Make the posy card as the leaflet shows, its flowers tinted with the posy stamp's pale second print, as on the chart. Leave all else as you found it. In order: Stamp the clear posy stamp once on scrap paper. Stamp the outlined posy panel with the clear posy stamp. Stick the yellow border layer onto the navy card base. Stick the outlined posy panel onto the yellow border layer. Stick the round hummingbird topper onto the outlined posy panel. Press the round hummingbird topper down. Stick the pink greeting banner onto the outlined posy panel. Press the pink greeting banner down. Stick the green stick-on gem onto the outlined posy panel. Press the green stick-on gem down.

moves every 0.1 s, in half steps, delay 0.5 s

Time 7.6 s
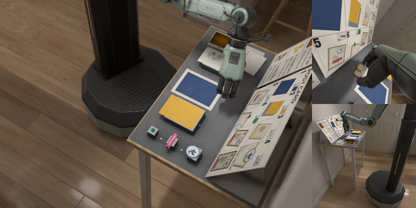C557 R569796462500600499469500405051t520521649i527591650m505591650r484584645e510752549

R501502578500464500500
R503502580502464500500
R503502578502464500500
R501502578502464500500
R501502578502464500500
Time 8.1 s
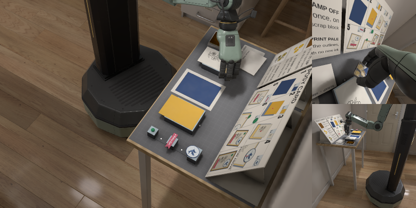C557 R569796486500600500506500400051t520521649i527591650m505591650r484584645e497760564

R501502576502464500500
R503504574502464500500
R502506568502464498500
R502510560502464498500
R501512552502466500500
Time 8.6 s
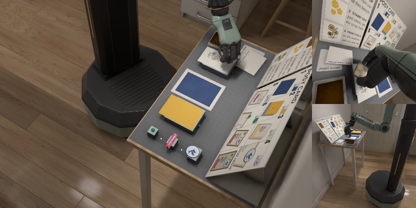C557 R569796508500600499540499408051t520521649i527591650m505591650r484584645e483763575

R501510542502466500500
R502508532502464500500
R499506522502466500500
R501502510502480500500
hold
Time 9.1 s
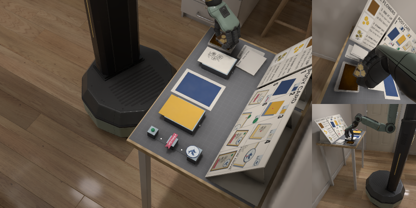C557 R570798526500600499569499427051t520521649i527591650m505591650r484584645e472763581

R500500500
hold
R500502500
R500514500
R500526500
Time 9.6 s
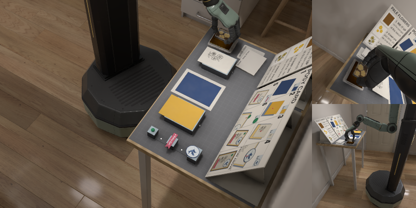C557 R570800533500600500585500447051t520521649i527591650m505591650r484584645e468763584

R498526500
R498518500
R498512500
R500510500
Rt501529494i500482497
R500508500
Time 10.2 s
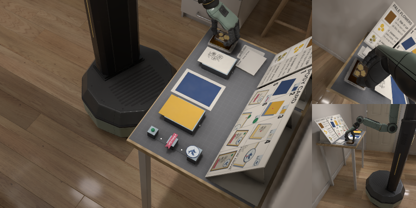C557 R570803533500600500585500447051t520521649i527591650m505591650r484584645e467763584

R498500500
R500488500
R504468496
R511452487
R534462464
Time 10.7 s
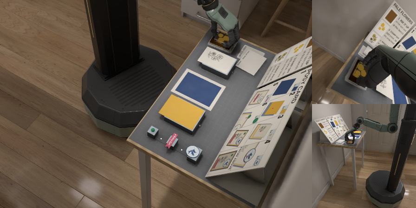C557 R570805533500600500585500447051t519521649i527591650m505591650r484584645e467763584

R556482442
R570494429
R571498425
R568498429
R564502434
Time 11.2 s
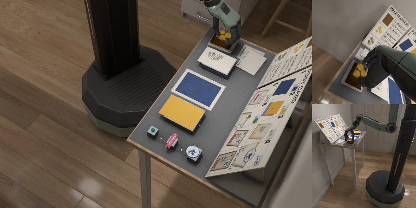C557 R572798531500600500585500447051t519521649i527591650m505591650r484584645e469763583

R549520451
R530540468
R513544485
R502536498
R498528502
